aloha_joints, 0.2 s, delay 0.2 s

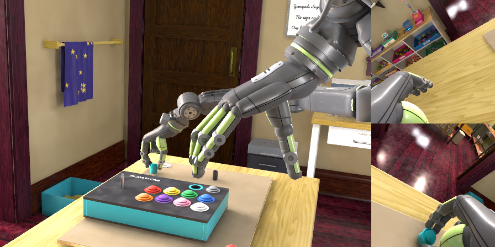R joints 82 52 -90 60 65 -52 43, 643 -466 38, 0 1 -100, 91 -42 0, 23, tips 15 27 125, 24 65 126, 6 64 126, -10 41 66, -21 39 60. L joints 101 65 -63 121 82 -98 52, 423 266 293, 0 0 -100, -100 0 0, 96, tips 15 12 123, 21 -106 124, 4 -106 125, -13 -107 122, -28 -104 102. Torso joints 368. Base. Camera 469 773 461, 6 -97 -23, -100 -8 5
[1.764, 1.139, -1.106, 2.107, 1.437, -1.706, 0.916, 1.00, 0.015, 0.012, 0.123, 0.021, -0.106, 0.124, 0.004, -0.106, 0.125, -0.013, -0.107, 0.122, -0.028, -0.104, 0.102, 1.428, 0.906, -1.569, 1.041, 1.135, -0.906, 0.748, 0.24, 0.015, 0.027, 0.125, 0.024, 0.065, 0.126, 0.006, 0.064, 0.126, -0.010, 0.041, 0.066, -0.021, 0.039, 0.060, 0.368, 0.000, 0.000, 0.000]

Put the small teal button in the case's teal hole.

[1.754, 1.147, -1.109, 2.117, 1.431, -1.696, 0.920, 1.00, 0.015, 0.012, 0.123, 0.021, -0.106, 0.124, 0.004, -0.106, 0.125, -0.013, -0.107, 0.122, -0.028, -0.104, 0.102, 1.484, 0.939, -1.586, 1.126, 1.138, -0.960, 0.770, 0.06, 0.016, 0.042, 0.121, 0.023, 0.060, 0.124, 0.006, 0.057, 0.123, -0.010, 0.041, 0.063, -0.021, 0.039, 0.057, 0.373, 0.000, 0.000, 0.000]
